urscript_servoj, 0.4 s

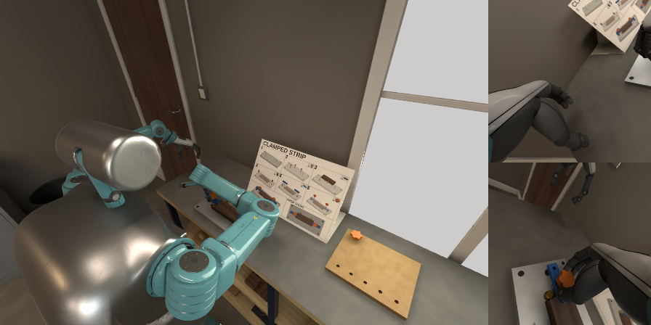R joints 78 1 -80 95 37 -82 61, 470 124 80, -1 0 -100, 88 48 0, 31, tips 14 23 124, 24 69 125, 6 70 125. L joints 82 67 -66 94 84 -62 -1, 567 355 150, -1 0 -100, -90 44 1, 69, tips 15 -5 125, 24 -88 126, 7 -88 126. Torso joints 257. Base. Camera -19 -474 760, 64 52 -56, 58 -81 -7
servoj([1.3695, 0.0141, -1.4049, 1.6624, 0.6496, -1.4338, 1.0696]) # right
rq_move(172) # right
set_thumb([0.014, 0.023, 0.124]) # right
set_index([0.024, 0.069, 0.125]) # right
set_middle([0.006, 0.070, 0.125]) # right
servoj([1.4368, 1.1675, -1.1521, 1.6444, 1.4737, -1.0763, -0.0165]) # left
rq_move(73) # left
set_thumb([0.015, -0.005, 0.125]) # left
set_index([0.024, -0.088, 0.126]) # left
set_middle([0.007, -0.088, 0.126]) # left
set_torso([0.257])
set_base([0.000, 0.000, 0.0000])

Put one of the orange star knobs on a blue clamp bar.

servoj([1.4340, -0.0636, -1.4804, 1.6240, 0.6253, -1.5885, 1.3899]) # right
rq_move(210) # right
set_thumb([0.016, 0.036, 0.122]) # right
set_index([0.023, 0.064, 0.124]) # right
set_middle([0.006, 0.064, 0.123]) # right
servoj([1.4355, 1.1684, -1.1525, 1.6463, 1.4727, -1.0746, -0.0153]) # left
set_index([0.024, -0.089, 0.126]) # left
